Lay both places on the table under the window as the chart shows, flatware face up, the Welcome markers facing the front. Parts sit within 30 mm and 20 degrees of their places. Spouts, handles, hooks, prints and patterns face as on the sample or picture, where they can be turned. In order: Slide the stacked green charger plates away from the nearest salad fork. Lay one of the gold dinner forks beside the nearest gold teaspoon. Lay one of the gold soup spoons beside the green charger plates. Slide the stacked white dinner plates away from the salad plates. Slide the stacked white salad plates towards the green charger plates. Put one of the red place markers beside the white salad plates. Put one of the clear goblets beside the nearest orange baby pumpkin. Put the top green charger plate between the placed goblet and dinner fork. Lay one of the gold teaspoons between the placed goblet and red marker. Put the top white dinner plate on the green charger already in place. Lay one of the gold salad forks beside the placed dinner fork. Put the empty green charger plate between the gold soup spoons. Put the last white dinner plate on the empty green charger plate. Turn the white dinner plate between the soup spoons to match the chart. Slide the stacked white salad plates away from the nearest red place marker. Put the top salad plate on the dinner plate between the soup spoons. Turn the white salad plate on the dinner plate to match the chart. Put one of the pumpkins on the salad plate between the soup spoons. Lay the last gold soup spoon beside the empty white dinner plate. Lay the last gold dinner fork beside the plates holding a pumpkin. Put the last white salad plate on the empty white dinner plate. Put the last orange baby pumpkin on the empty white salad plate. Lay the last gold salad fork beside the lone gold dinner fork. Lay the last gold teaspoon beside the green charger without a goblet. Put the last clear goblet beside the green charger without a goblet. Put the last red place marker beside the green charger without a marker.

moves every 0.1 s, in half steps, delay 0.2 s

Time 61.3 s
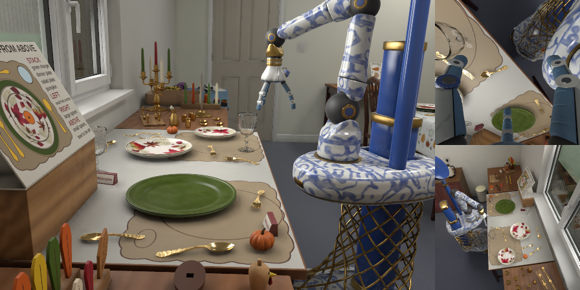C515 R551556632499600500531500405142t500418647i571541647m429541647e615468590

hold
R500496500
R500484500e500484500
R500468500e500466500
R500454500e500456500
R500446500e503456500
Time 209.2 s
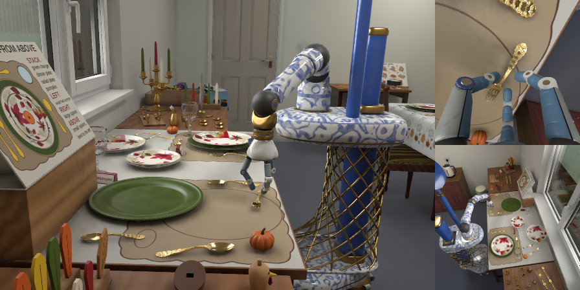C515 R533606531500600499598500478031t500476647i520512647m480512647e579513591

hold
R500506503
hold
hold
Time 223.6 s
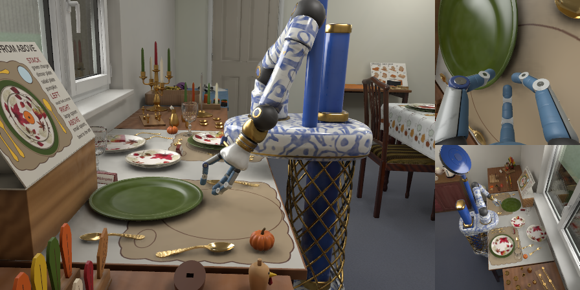C515 R497601522445583500583555499027t500461647i511506647m490506647e562480551

hold
hold
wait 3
R502500501e484494501
Re464488501
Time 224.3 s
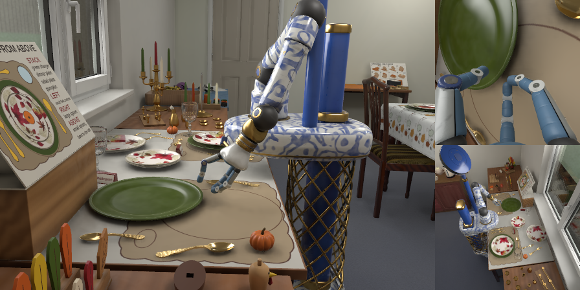C515 R497601522445583500583555499025t500455646i507504646m493504646e562480551

Re450484504
R500502500e445484505
R498504499e446490503
R490518500e466508493
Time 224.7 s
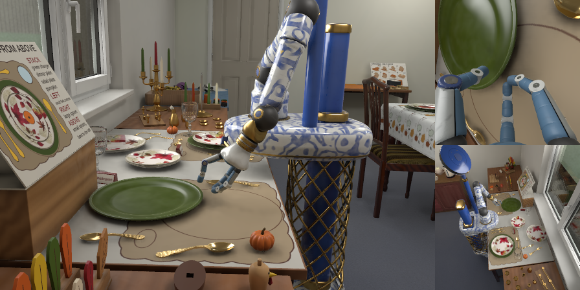C515 R497601522445583500583555499025t500455646i507504646m493504646e554477552

R482530502500500500500e488526482
R479530502e500530480
R479520502499500502500e498522486
R479510502e494514491
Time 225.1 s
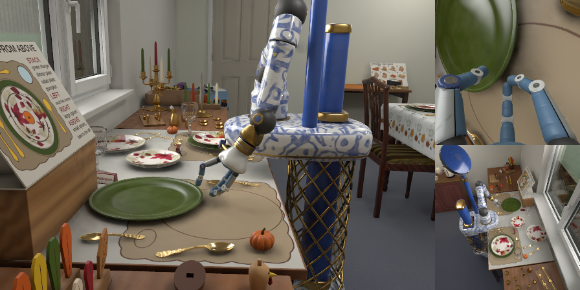C515 R494606522444583500583556499025t500455646i507504646m493504646e549480549

R482504502e494508495
R483500500e491504499
R481500499e491504499
R480498500
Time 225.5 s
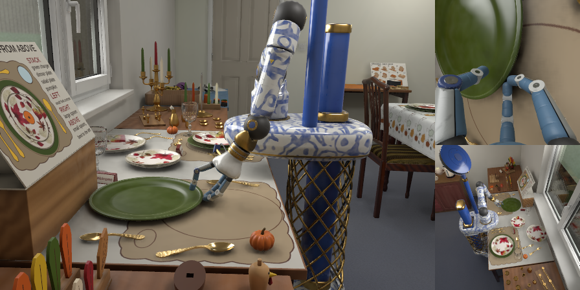C515 R490607523444583500583556499025t500455646i507504646m493504646e548482548

R482500502500500503500i498499499m502499499
R489500502501500508500
R497500500501500516500m501499499
R500500500501500526500i497497499m502498499
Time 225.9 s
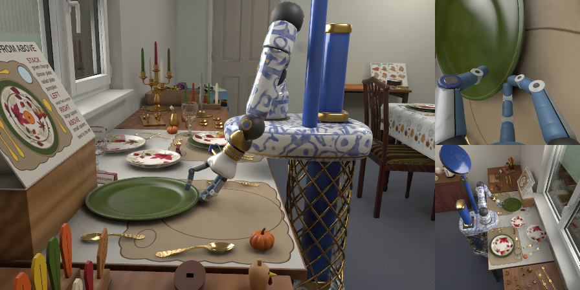C515 R487607523442581500581558499025t500455646i507505646m493504646e548483547

R502500501501500533500i496496499m503497498
R500500500499500539500i494494498m504495497
R500498500499500539500i493492497m505493496e565560488
R497496500500500537500i493491495m507492495e537550490
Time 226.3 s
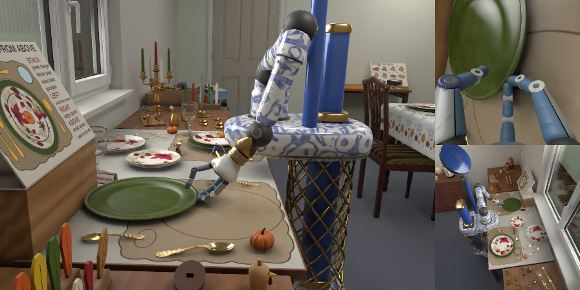C515 R487607523427568501568573499025t500455646i506505647m493505646e562493544

R493494503501500533500i493490494m505495497e517540490
R487490501500500527500i495491494m503498499e504532491
R483488500500500520500i496493494m502500499e496522492
R474486501501500513500i498494495m504501499
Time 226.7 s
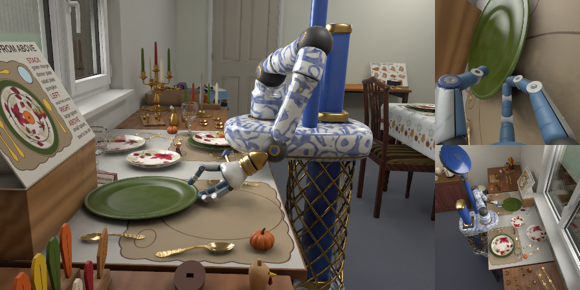C515 R487606522413550500550587499023t500455646i505502646m493503646e568501543

R470486503500500507500m505500498
R478490504499502504500i501496500m504499498
Ri501499503m503499499
Ri499499502m502499499
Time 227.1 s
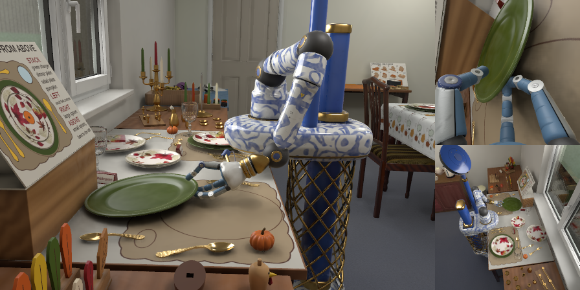C515 R483603523410544501544590499023t500455646i505501643m493504646e567502542

Ri498500502
Ri496499500
R496496499t500515500i513508500m486508500
R483484500t500509500i531517497m473515499
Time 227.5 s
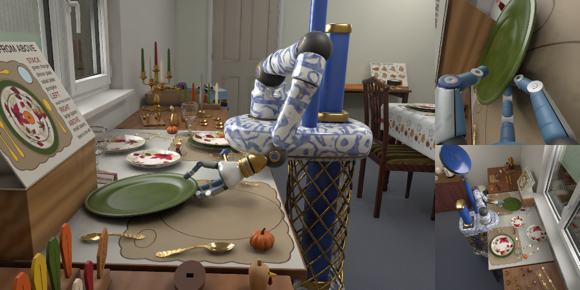C515 R483603523410544501544590499025t500456646i506505648m492505647e567502542

R470474501500500503500t500501500i535518495m466518498
R466474500t500490500i537518493m466517496
R468482499500500503500i527512493m475511495
R472490502500500503500i518507495m484506496
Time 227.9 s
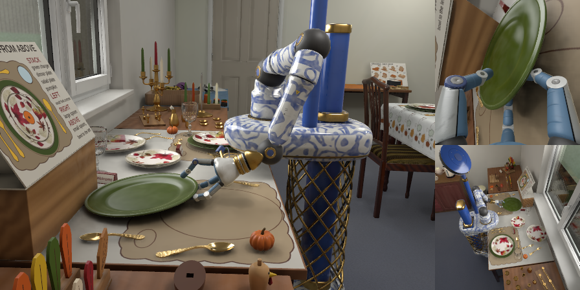C515 R478599523410543501543590499073t500460647i539525644m461525645e565500542

R474496501i508501499m493500499
R477498501i501497502m499496501
R480498500499500502500i495494504m504493502
R484498501i491492505m508492503
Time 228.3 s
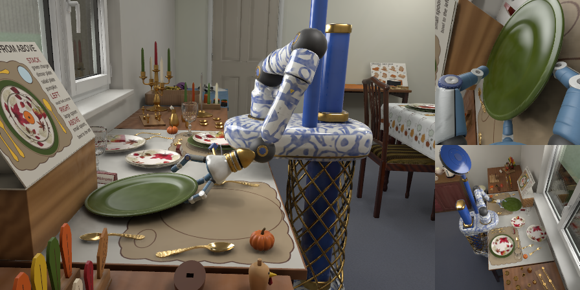C515 R473598523409542501542591499100t500455647i557533640m446532642e562500541

R487498501i489491504m510491503
R492498501i488491504m511491503
Ri488492502m511491502
Ri489492501m510491501
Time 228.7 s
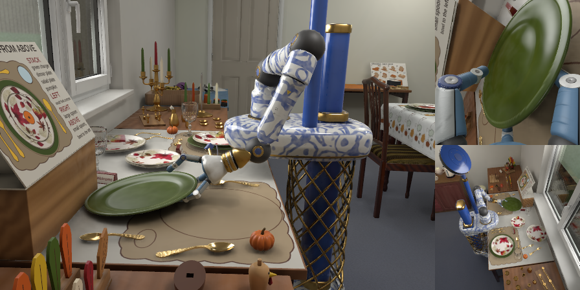C515 R470598523409541501541591499086t500455647i547527645m453527645e561501541

Ri491493501m509492501
Ri493494500
Rm506495500
Rt500515500m504496499
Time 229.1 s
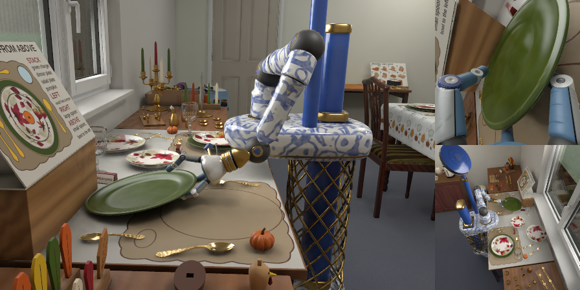C515 R470598523409541501541591499073t500455647i538521647m462521647e561501541

Rt500508504i498497500m502496499
Rt500519498i499497500m501496499
Rt500527490i500497500m500497500
Rt500528487i501497500m499497500
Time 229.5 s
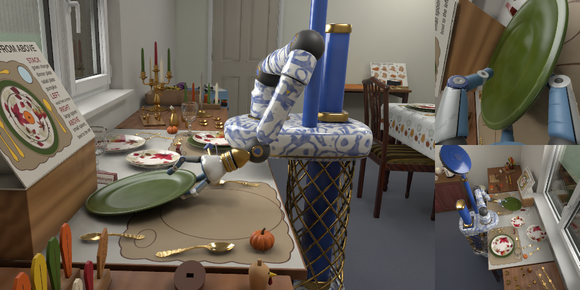C515 R470598523409541501541591499060t500472647i537521647m463521647e561501541

Rt500524487
Rt500519489i501498500
Rt500516490m499497500
Rt500515490i502498500
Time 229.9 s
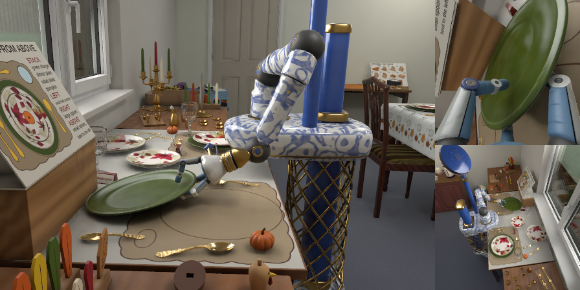C515 R470598523409541501541591499041t500501633i537520647m463521647e561501541

Rt500513491m498496500
hold
Rt500516484
hold
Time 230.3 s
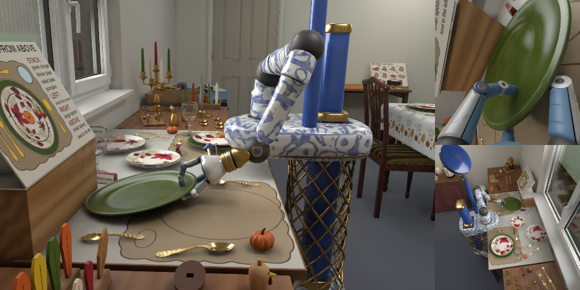C515 R470598523409541501541591499052t500511629i538525647m462525648e561501541

Ri501491500m499490500
R502498501500500503500t500511487i500488499m500487499
R502496501
Rt500510488
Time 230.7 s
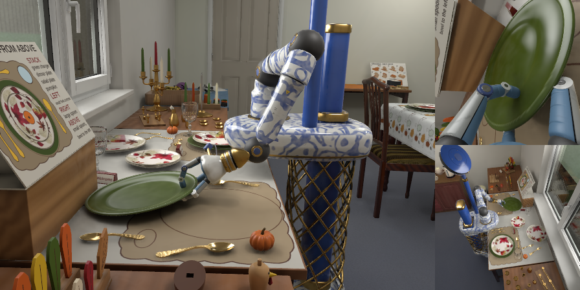C515 R470598523409541501541591499058t500515627i538529647m462528648e561501541

hold
hold
R503488500500500503500
R504478501499500504500
R504470501500500510500
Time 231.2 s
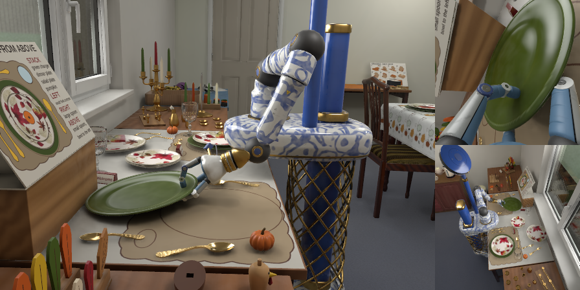C515 R470598523409541501541591499059t500516627i538529647m462529647e561501541

R504464501499500514500
R504458501500500517500
R504456501500500517500
R502452501500500520500
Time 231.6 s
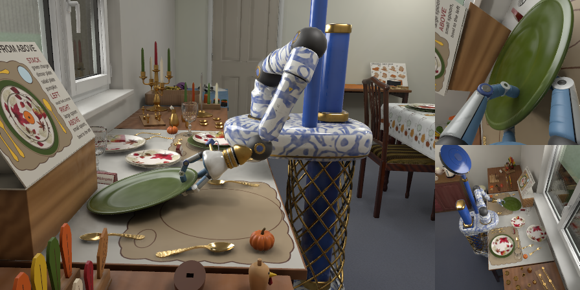C515 R471592523406535501535594499058t500514628i538530647m462530647e564499542

R503448500499500522500e511494505
R503440500500500524500e504488505
R507436500500500524500e500482507
R526438502500500520500e503474512
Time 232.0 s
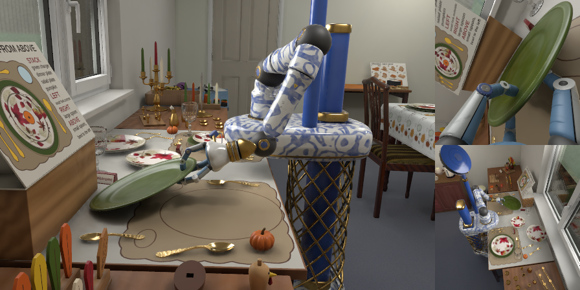C515 R472582523403524501524597499061t500512630i538534646m461533647e566496544

R548446502499500514500e503464517
R562450500500500510500t500516481e499460519
R560456499500500510500m502481500e498466516
R550464499i498481500e496478512
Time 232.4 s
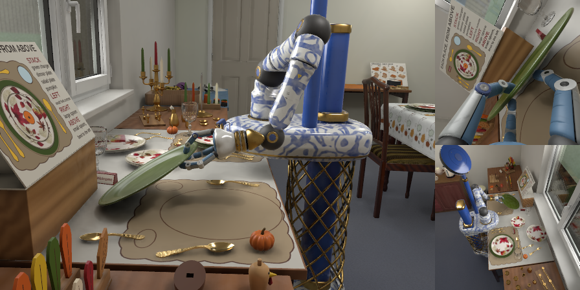C515 R478570523401515501515599499061t500509634i539536646m460535647e565486548

R539474501e501488508
R522484501m503481500
hold
hold
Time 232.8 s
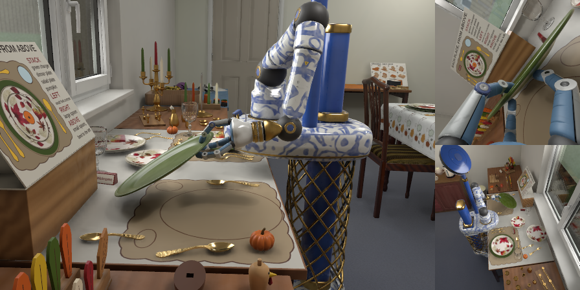C515 R488564523401513501513599499060t500508635i539536646m460535647e565481551

hold
hold
hold
hold
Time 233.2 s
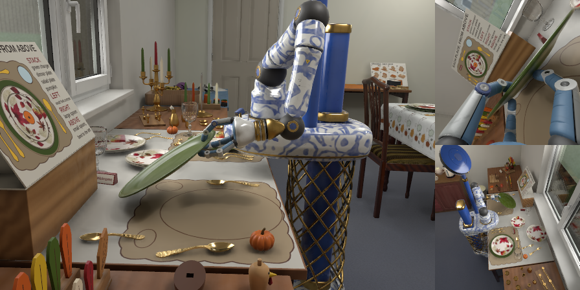C515 R488563523401513501513599499060t500507636i539536646m460535647e565481551

R500498503
hold
hold
hold
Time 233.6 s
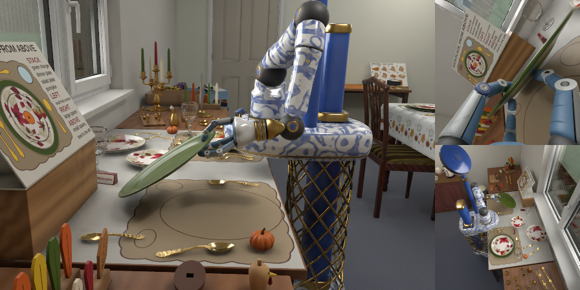C515 R488564523401513501513599499060t500508635i539536646m460535647e565481551

R520494492e501510496
R544490483500500507500e505508496
R572488473e505510496
R591488467501500508500e503516492
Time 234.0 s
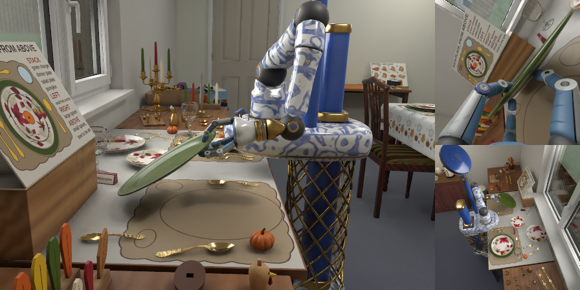C515 R491563522401513501513599499061t500509635i540536646m460535647e565481551

R602494460e507526487
R602500460500500507500e513536482
R600512461500500507500e513550475
R589524466e513560472
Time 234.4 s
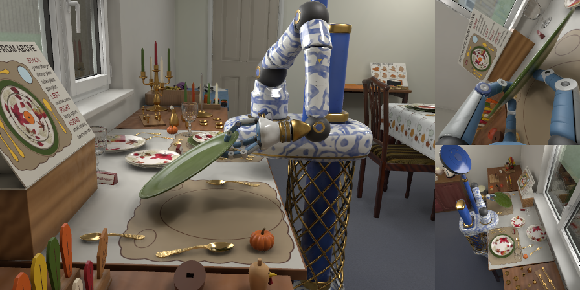C515 R512562514401512502512599500060t500507636i540536646m460535647e566483550

R564544477500500503500e513564472
R535562489498500499500
R518566496499498494500
R513564499500498490500
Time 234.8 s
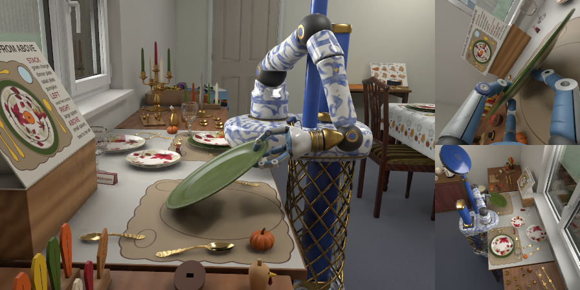C515 R526569509401513502513599499060t500507636i540536646m460535647e567494545

R513560502501500488500
R513558502499500487500
R512554501499500487500
R509548501499500487500
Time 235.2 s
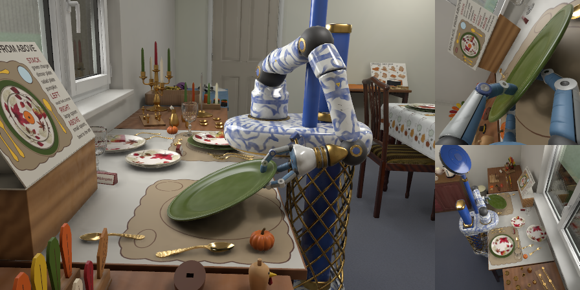C515 R529585508403523502523597499061t500512631i540534646m460532647e567501543

R504544501500500490500
R502542501500498490500
R502540501500498490500
R502534501500500490500t500510488
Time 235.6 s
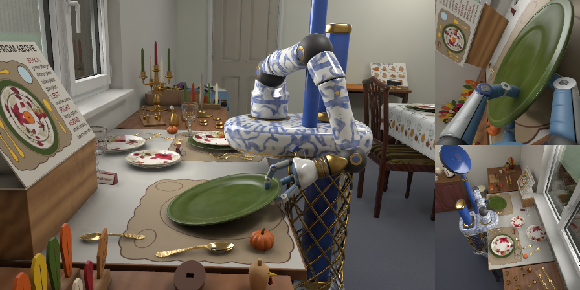C515 R531594508405531502531595499062t500515628i540531646m460531647e566505541

R502528501500500493500t500509489
R500520500499500494500
hold
hold
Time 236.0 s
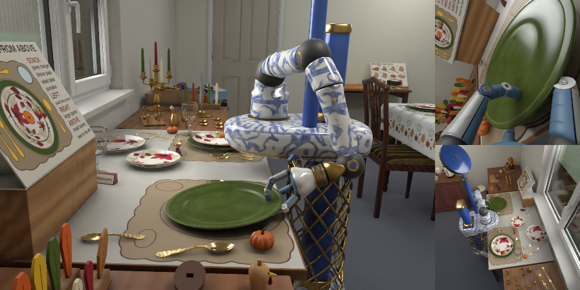C515 R531601508407537501537593499061t500516627i540530647m460529647e565508540

R500500500501500498500
hold
hold
R499506502499500494500t500507492i498491500m502491500
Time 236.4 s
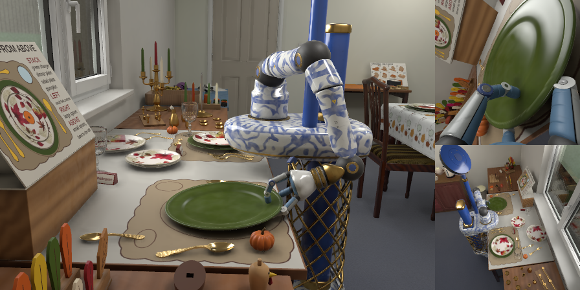C515 R531602508407537502537593499060t500515627i540529647m460528647e565509540

R499512502500500490500t500502497i499497500m501497500
R496510502501500486500t500499500i501500500m499500500
R497504500500500480500t500499500i502501500m498501500
R500496500501500478500t500499500i503502500
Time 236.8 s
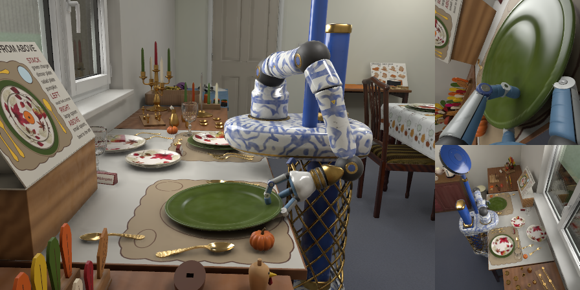C515 R531604508408540502540592499058t500514627i539529646m460528647e564508540

R507492500501500478500t500500499i504503500m497503500
R513490499501500478500t500490506i508503500m493503500
R514488501500500480500t500473512i514504500m486504499
R513488499500500480500t500455516i520506499m480506498
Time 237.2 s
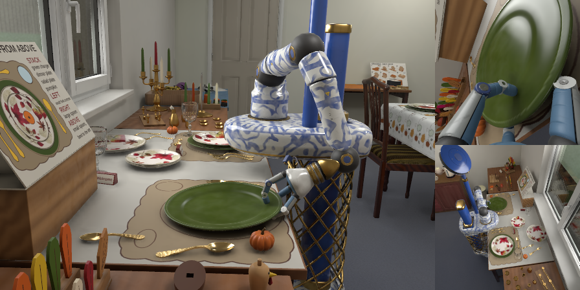C515 R531604508415552501552585499059t500510629i542530646m458529647e559501541

R510488500500500480500t500456511i523508498m476508497
R504492501500500480500t500464505i525508496m475509496
R504494501500500483500t500472501i522506495m478509495
R516498499501500488500t500476499i508502499m493504499
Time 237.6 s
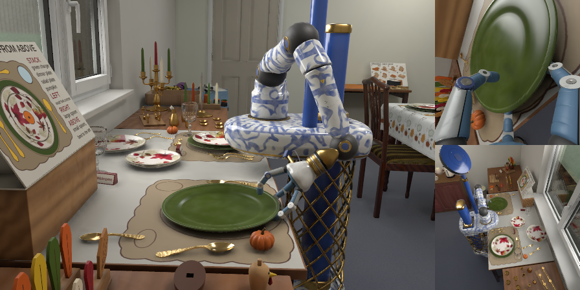C515 R534602508423563501563577499111t500463647i566541645m434539645e554494543

R530498499t500482500i495498503m505499503
R537496500t500484500i491497505m509496505
R539490501t500486500i493498503m507497503
R537480500501500496500
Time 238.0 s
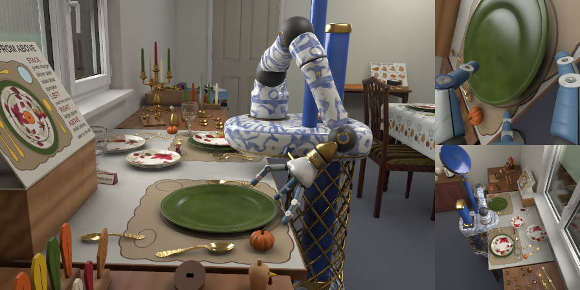C515 R538602508427568501568573499142t500433647i576543644m424543644e555492543

R536468499499500492500t500493500
R526460499500500490500t500496500
R519460501500500490500
R509474501
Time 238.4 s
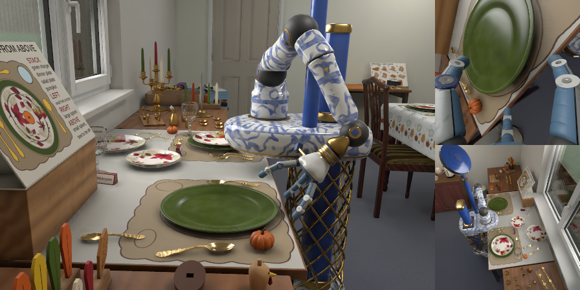C515 R546597508430571500571570499142t500420647i571541646m429541646e556488545

hold
R500498500
hold
R498496499t500503500i497498500m503498500
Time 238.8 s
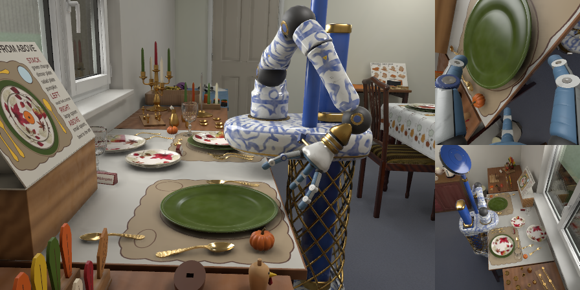C515 R548593508432574500574568499142t500418647i571541646m429541646e555485547

R492480497t500508500i492495500m508496500
R482458494t500512500i489494500m511494500
R461438489t500510500i490494500m510494500
R440428484500500503500t500508500i490494500m510494500
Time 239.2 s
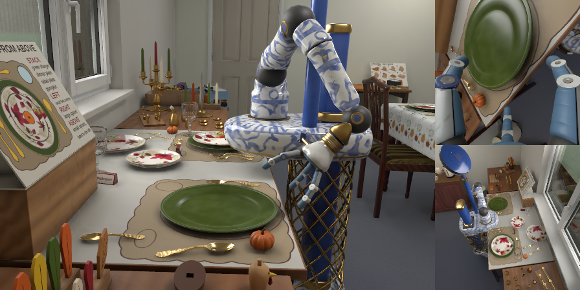C515 R546588507432574500574568499130t500426647i563537647m437537647e553482548

R421430483499498504500t500505500i490494500m510494500
R411434483499498504500t500505500i490494500m510494500
R406440484499498504500t500506500i490494500m510494500
R401446483501498506500t500507500i490494500m510494500
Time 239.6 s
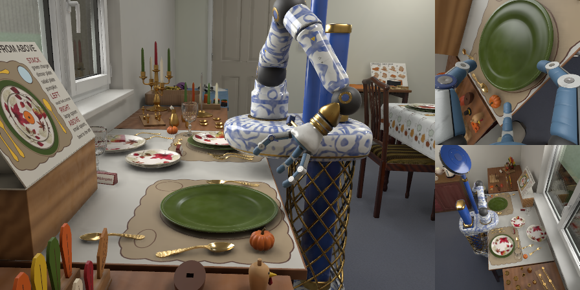C515 R531574504431572500572569499105t500436647i551529647m449529647e545472555

R398452488t500508500i491495500m509495500
R396454494499498504500t500509500i496498500m504498500
R395458498499498504500t500509500i497498500m503498500
R394460503499498504500t500509500i498499500
